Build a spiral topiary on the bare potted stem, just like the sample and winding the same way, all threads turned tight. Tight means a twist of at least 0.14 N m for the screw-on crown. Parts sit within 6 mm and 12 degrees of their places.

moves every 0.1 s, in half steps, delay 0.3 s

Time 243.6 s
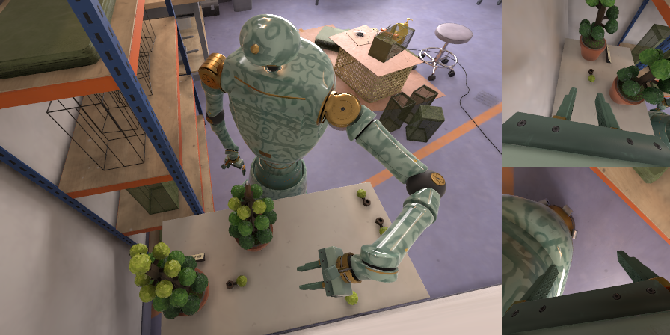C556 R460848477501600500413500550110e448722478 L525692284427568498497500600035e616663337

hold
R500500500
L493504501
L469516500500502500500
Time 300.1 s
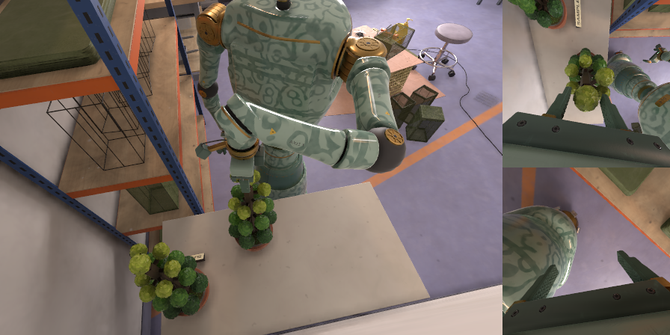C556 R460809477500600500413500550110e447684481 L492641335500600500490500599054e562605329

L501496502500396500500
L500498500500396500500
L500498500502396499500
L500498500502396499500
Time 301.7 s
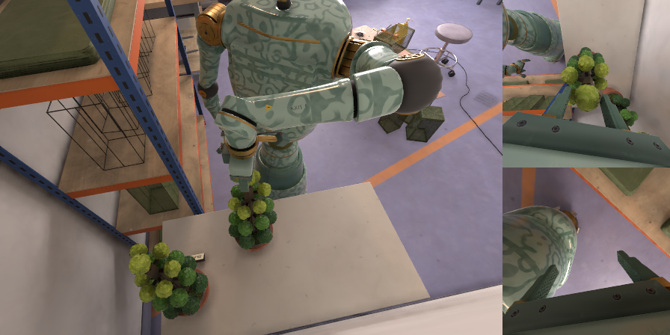C556 R460809477500600500413500550110e447683481 L492641335500600500509500400054e563571339

L500498500500396500500e500496503
L501498502500396500500e498498501
L501500502502396499500e500504497
L500500500502396499500e499502498
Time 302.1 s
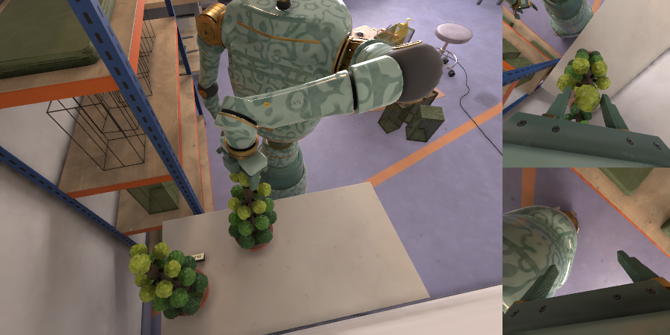C556 R460809477500600500413500550110e447684481 L492641335499600500577500436054e563569340

L500500500500402500500e500500500
L501498502500440500500
L501498502500478500500
hold
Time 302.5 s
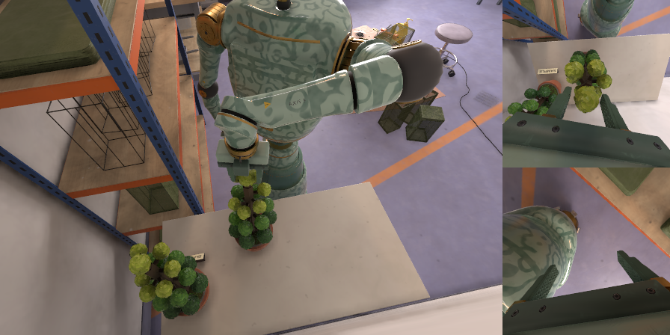C556 R460809477500600500413500550110e447683481 L492641335500600500600500498054e562570340

hold
L500500500500502500494
hold
L500500500500500500494
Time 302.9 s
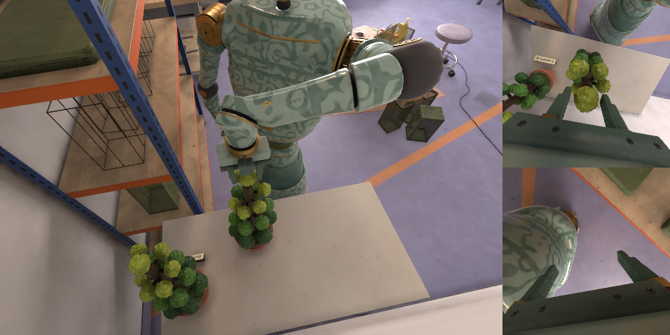C556 R460809477500600500413500550110e447684481 L492641335500600500599500517054e562569340

hold
L500500500500500500494
hold
L498500501500508500494
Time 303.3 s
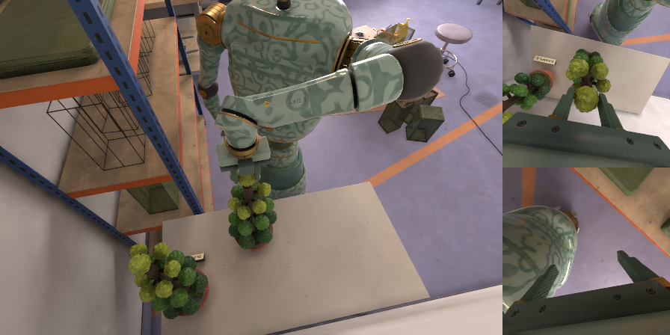C556 R460809477500600500413500550110e447683481 L492641335500600500599500516043e562569340

L500500500500544500500
L500500500500582500500
L500500500498602501500
L497500500500604503500
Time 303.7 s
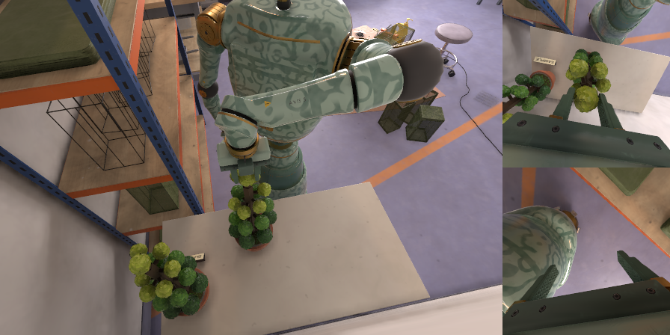C556 R460809477500600500413500550110e447683481 L492641335500600500600500503042e563571339

L497500500501604502500
L497500500501604502500
L497500500500606503500
L497500500500606503500
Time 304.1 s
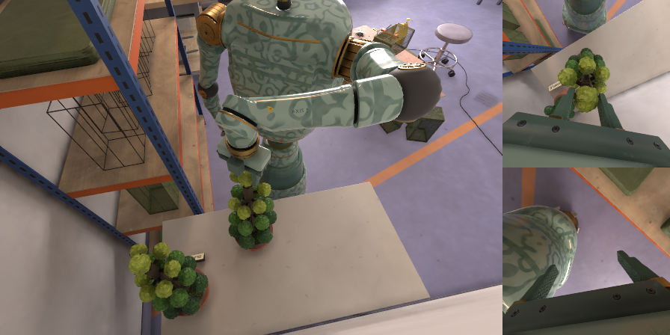C556 R460809477500600500413500550110e447684481 L492641335500600500580500440042e564577336

L498500501500604503500
L498500501500604500500
L497500503500604500500
L497500503498604501500
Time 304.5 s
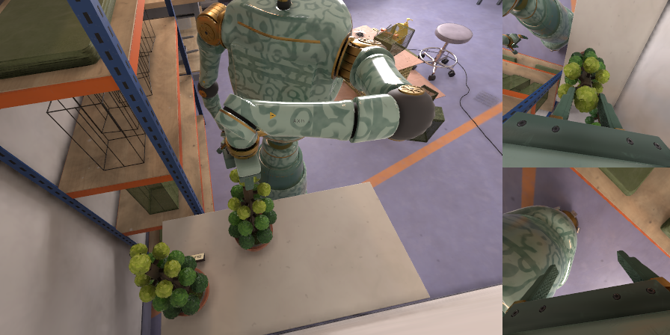C556 R460809477500600500413500550110e447683481 L493641335500600500505500400042e565587332

L497500503500606503500
L497502503500606503500
L497502503500604503500e492548494
L498502504498604501500
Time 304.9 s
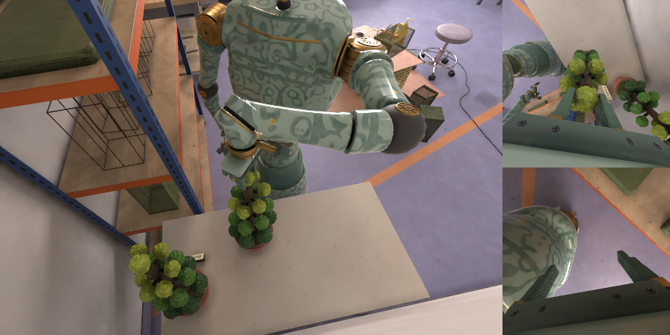C556 R460809477500600500413500550110e447683481 L492641334500600500433500426042e564595330

L498502504498604501500
L498502504501604502500
L500502503501606502500
L501502504501606502500e494526500
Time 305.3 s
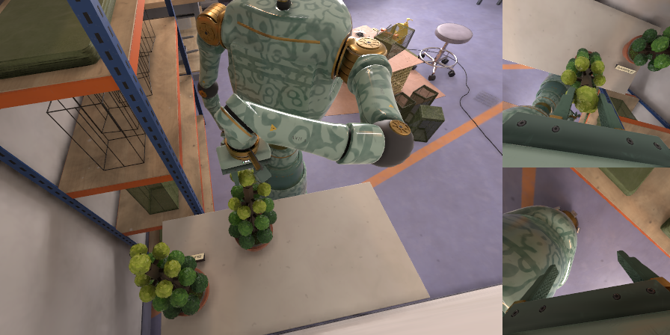C556 R460809477500600500413500550110e447684481 L492641334500600500400500494042e562603329

L501502504501606502500e497514500
L501502504501606502500e500508500
L501502504501606502500e500504500
L503502503501604502500e500500500
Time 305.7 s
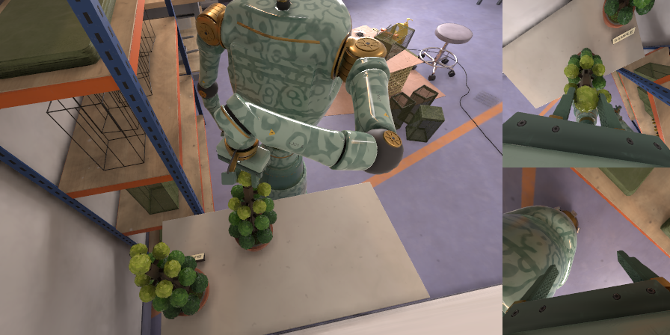C556 R460809477500600500413500550110e446684481 L492641334500600500419500559042e561608329

L503502503500604500500e503502500
L503502503500598500500e500504500
L503502500500562500500
L503502500500522500500
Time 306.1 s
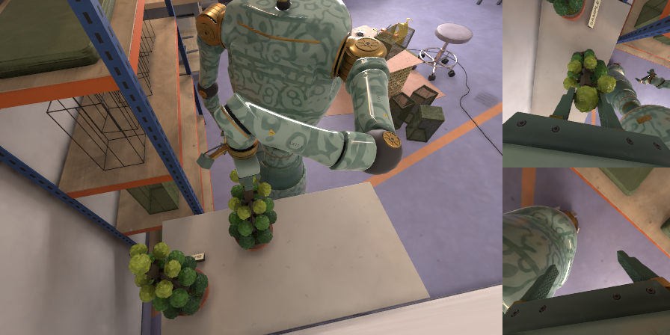C556 R460809477500600500413500550110e447683481 L492641335500600500494500600042e561609329

hold
hold
L503502500500500500512
hold
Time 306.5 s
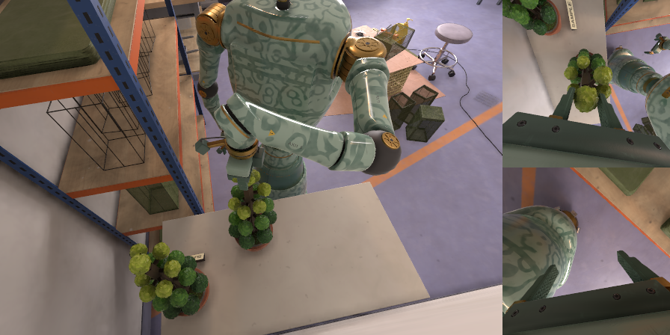C556 R460809477500600500413500550110e447684481 L492641335500600500522500598042e561609329

hold
hold
L500500503500476500500
L501500502500434500500
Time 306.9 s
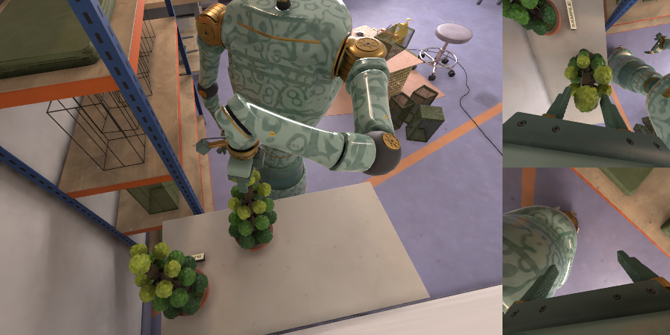C556 R460809477500600500413500550110e447684481 L492641335500600500522500598054e561610329

L503498500500406500500
L501498502502396499500
L501498502502396499500
L500498500500396500500
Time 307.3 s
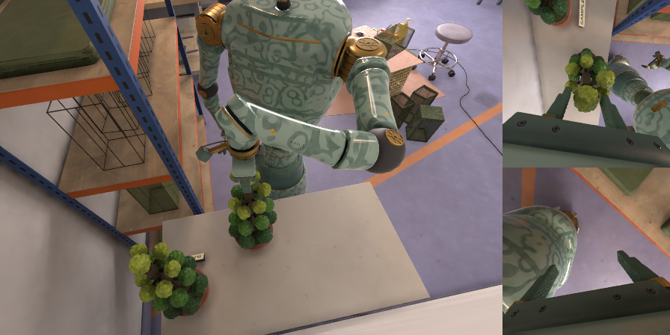C556 R460809477500600500413500550110e447684481 L492641335499600500481500598054e562605329

L502498499500396500500
L501498502502396499500
L501498502502398499500
L498498501500396500500
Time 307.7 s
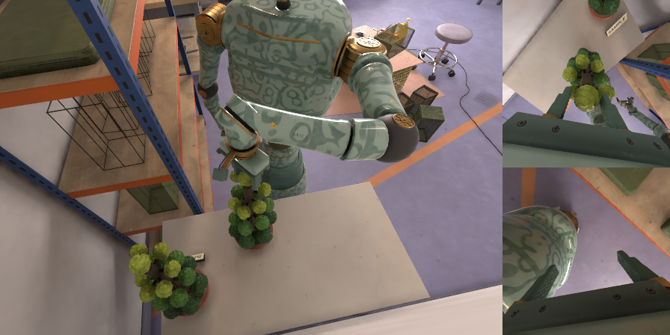C556 R460809477500600500413500550110e447684481 L492641335500600500422500563054e564599329

L500498500500396500500
L501498502502396499500
L501500502502396499500
L500500500500396500500
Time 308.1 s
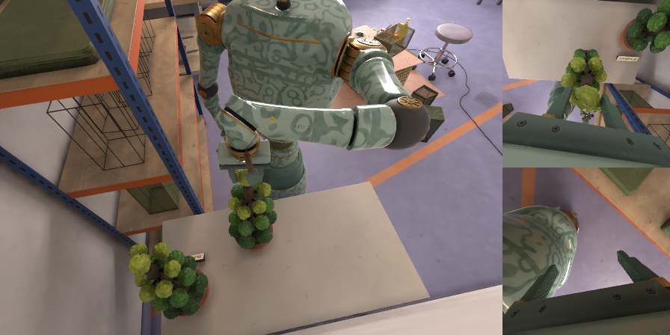C556 R460809477500600500413500550110e447684481 L492641335499600500402499480054e565588331

L498498501500398500500
L500498503502398499500
L501498502502396499500
L500500500502396499500e492456522
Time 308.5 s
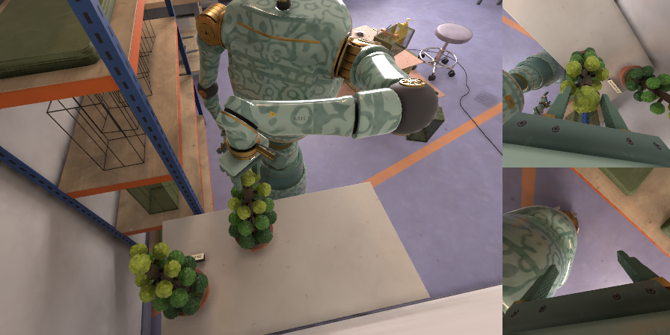C556 R460809477500600500413500550110e447684481 L492641335499600500444500417054e565580334

L501500502502396499500
L500498500499396498500e493468519
L500498500500396500500e498488507
L500500500500396500500e500496503
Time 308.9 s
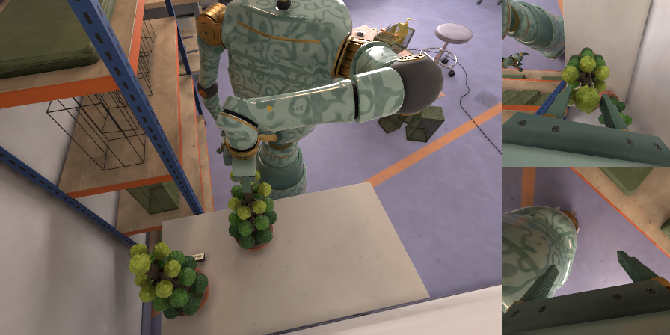C556 R460809477500600500413500550110e447684481 L493641335500600501519501402054e563572338

L501500502502396499500e500500500
L501498502502396499500e499502498
L500498500500396500500e502500499
L500500500500396500500e502502499
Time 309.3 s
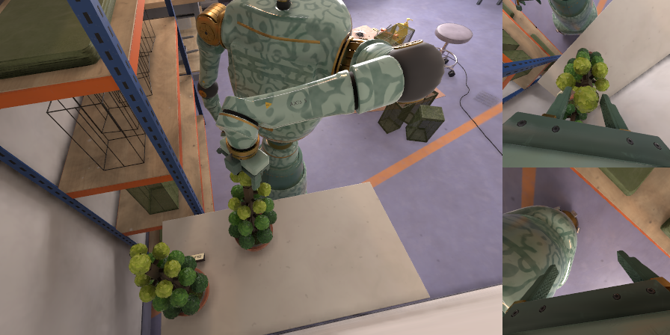C556 R460809477500600500413500550110e446684481 L493641335500600500583500444054e563570340

L501500502500420500500e502502499
L500498500500460500500
L500498500
hold
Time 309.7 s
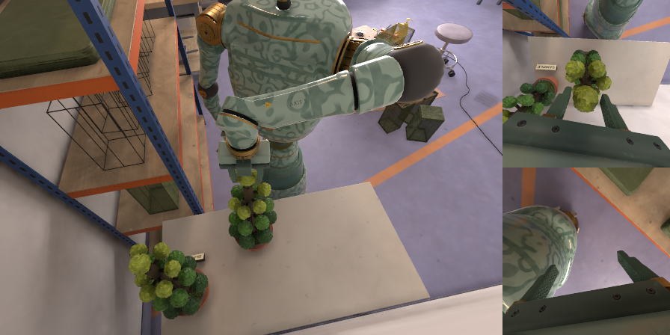C556 R460809477500600500413500550110e447683481 L493641335500600500600500506054e563570339

hold
hold
L500500500500500500494
hold
L501500502500500500494
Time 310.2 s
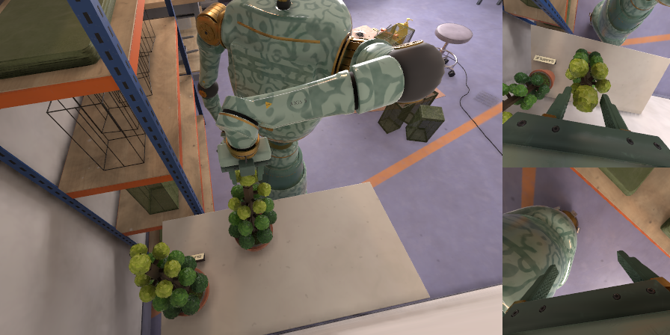C556 R460809477500600500413500550110e447683481 L492641335500600500599500516054e563570339

hold
L501498502500502500494
hold
L501498502500508500494
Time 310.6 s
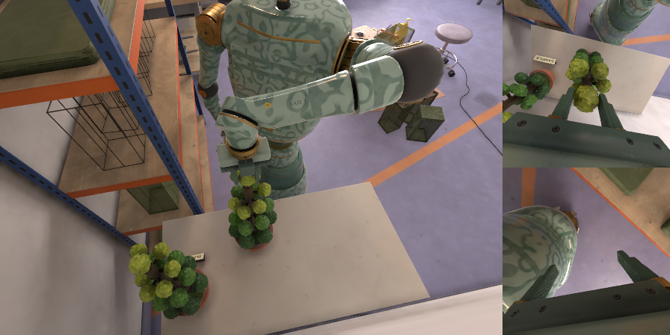C556 R460809477500600500413500550110e447683481 L492641335499600500599501517043e563570339

L501498502500542500500
L501498502500582500500
L501498502500600500500
L498498501500604500500
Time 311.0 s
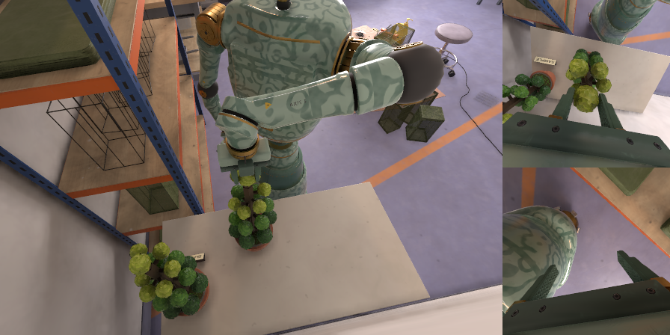C556 R460809477500600500413500550110e447683481 L492641335500600500600500510042e563570339

L498496501500604500500
L498496501500604503500
L498496501500604503500
L498496501500604503500
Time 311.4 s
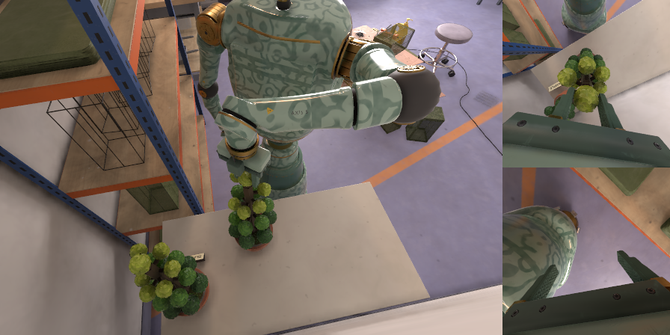C556 R460809477500600500413500550110e447683481 L492641335500600500574500433042e564580334

L498496501500604500500
L497496503500604500500
L497496503500604503500
L500498503500604503500
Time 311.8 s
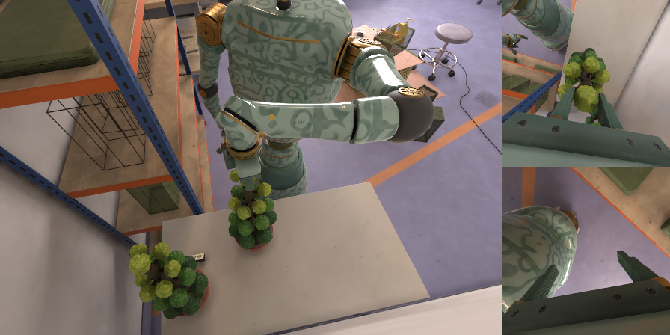C556 R460809477500600500413500550110e447683481 L492641334500600500505500400042e565588331

L500498503498604501500
L498498504498604501500
L498498504498604501500
L498498504500604503500
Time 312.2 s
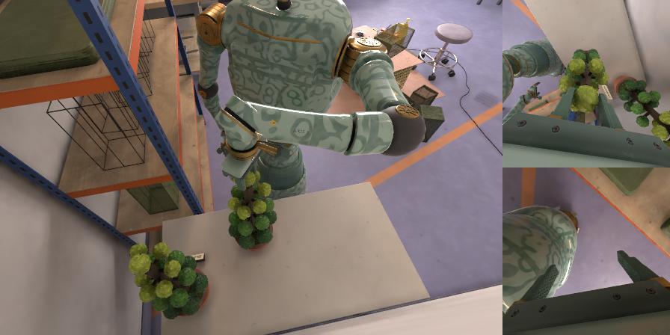C556 R460809477500600500413500550110e447683481 L492641334500600500433500426042e564596330

L500498503500604503500e492544496
L500498503500604503500
L500498503500606503500
L501498504501606502500e493524501
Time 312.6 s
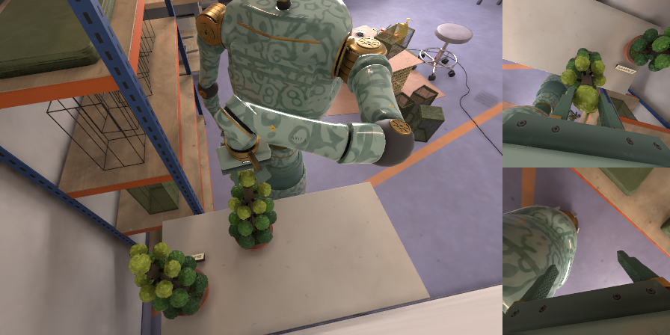C556 R460809477500600500413500550110e447683481 L492641334500600500401500485042e563601329

L501498504501604502500e500510500
L501498504500604503500e500502500
L501500504501604502500e500500500
L503500503501604502500e500498500
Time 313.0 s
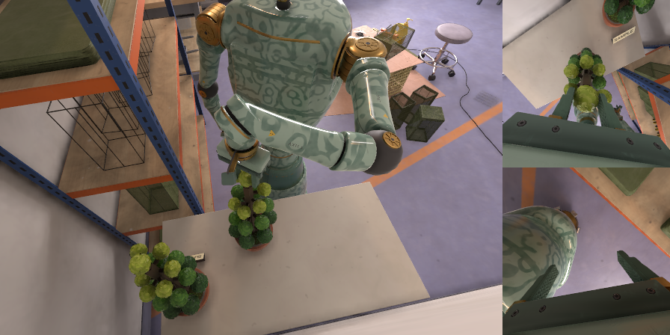C556 R460809477500600500413500550110e447683481 L492641334500600500426500567042e561609329

L503500503500604500500e500502500
L501500502500598500500e500500500
L501500502500562500500
hold
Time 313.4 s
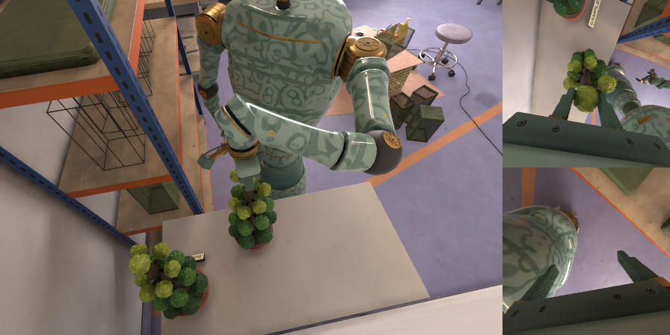C556 R460809477500600500413500550110e447683481 L492641335500600500494500600042e561609329

hold
hold
hold
L503500500500500500512
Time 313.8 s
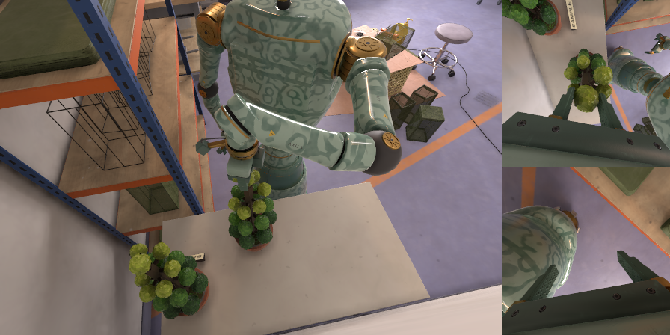C556 R460809477500600500413500550110e447683481 L492641335500600500522500598042e561609329

hold
L501498502500492500500
L501498502500456500500
L501498502502418499500
L501496502502400499500
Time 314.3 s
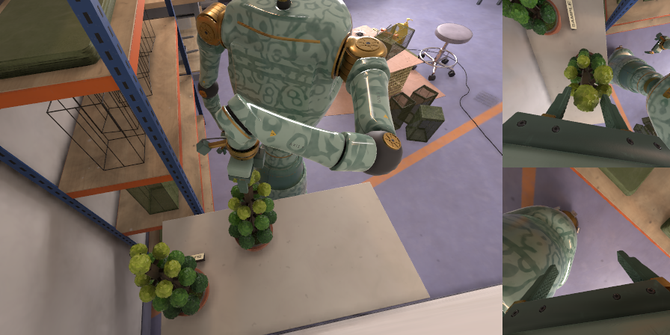C556 R460809477500600500413500550110e447683481 L492641335500600500520500598054e561609329

L500496500500396500500
L500498500500396500500
L501498502500396500500
L501498502502396499500
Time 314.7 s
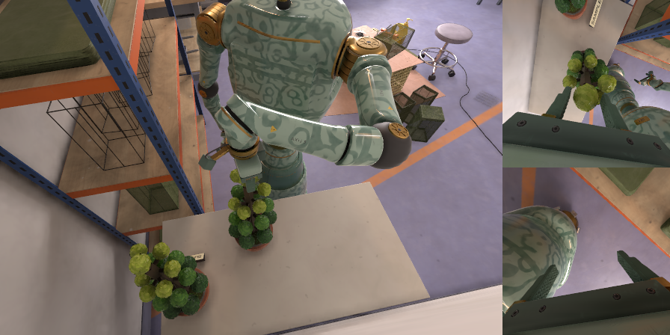C556 R460809477500600500413500550110e447683481 L492641335500600500453500588054e563601329

L501498502502396499500
L500498500500396500500
L498498501500396500500
L500498503502396499500
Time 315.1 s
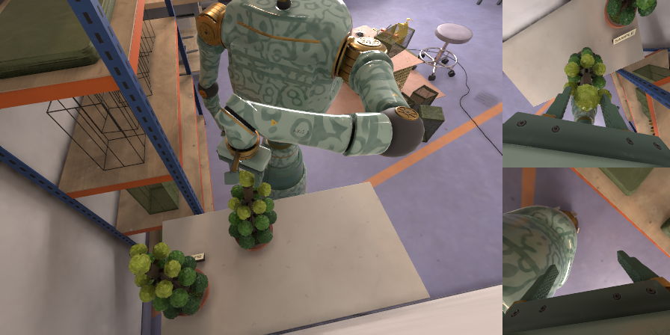C556 R460809477500600500413500550110e447683481 L492641335500600501404500529054e565593330

L501498502502396499500
L500498500500396500500
L500500500500396500500
L501500502502398499500
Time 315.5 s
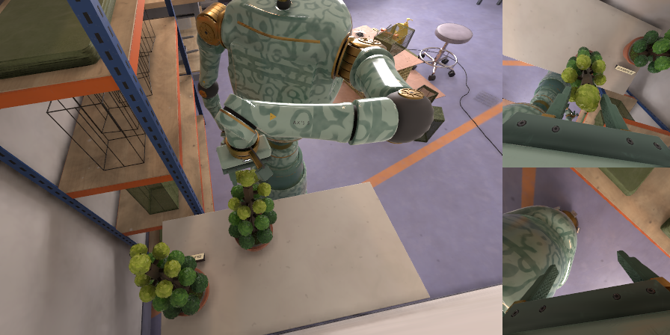C556 R460809477500600500413500550110e447683481 L492641335500600501412500453054e565585332

L500498503502398499500
L500498500502396499500
L500498500502396499500e491458523
L500498500500396500500
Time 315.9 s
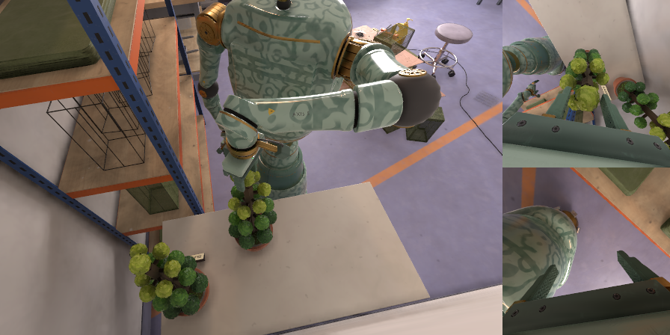C556 R460809477500600500413500550110e447683481 L492641335500600500461500408054e565579335

L500498500499396498500e493476514
L501500502502396499500e497496503
L501500502502396499500e500504497
L500500500500396500500e502502499
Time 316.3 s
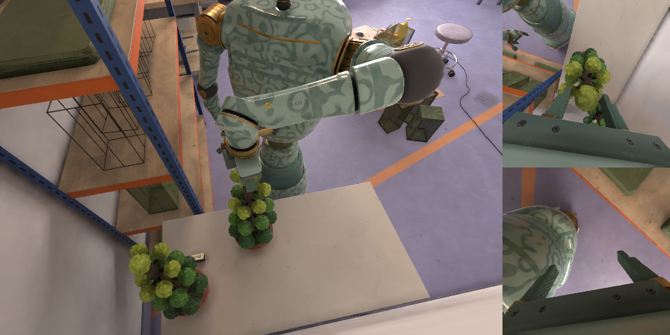C556 R460809477500600500413500550110e447683481 L492641335500600500546500411054e563569340

L500498500500396500500e502502499
L501498502500396500500e500500500
L500498500502402499500e498498501
L500500500500440500500
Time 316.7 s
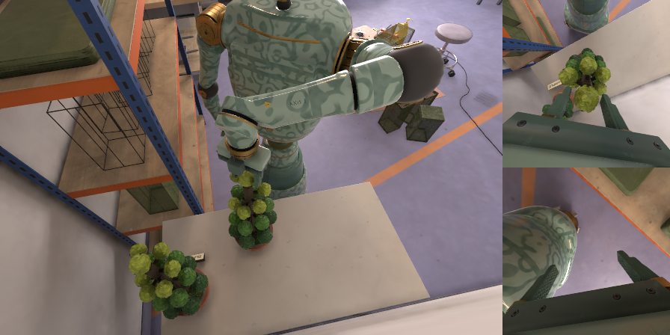C556 R460809477500600500413500550110e447684481 L492641335500600500595500470054e563570340

L500500500500478500500
hold
L501500502
L501500502500502500494
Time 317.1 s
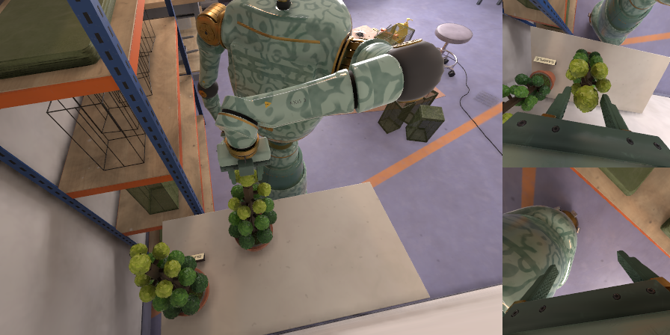C556 R460809477500600500413500550110e447684481 L492641335500600500599500516054e563569340

hold
L500500500500500500494
hold
L501500502500500500494
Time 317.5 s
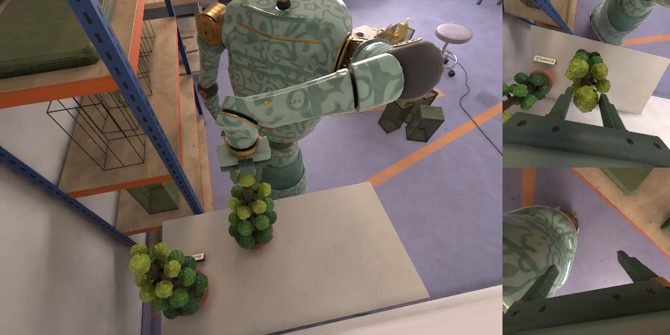C556 R460809477500600500413500550110e447684481 L492641335500600500599500516048e563569340

hold
L500500500500508500494
L500500500500544500500
L500500500500582500500
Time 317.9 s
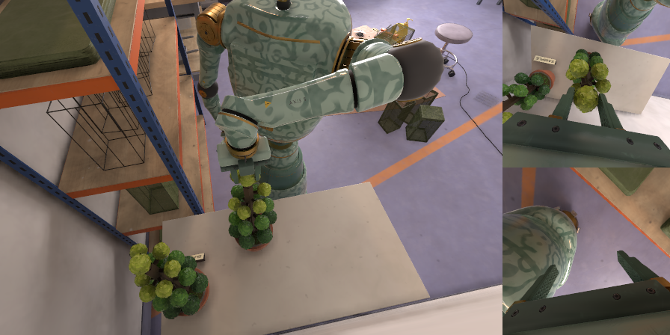C556 R460809477500600500413500550110e447684481 L492641335500600500599500516042e563569340

L500500500498600501500
L500500500498604501500
L498500501500606500500
L497500500501604502500
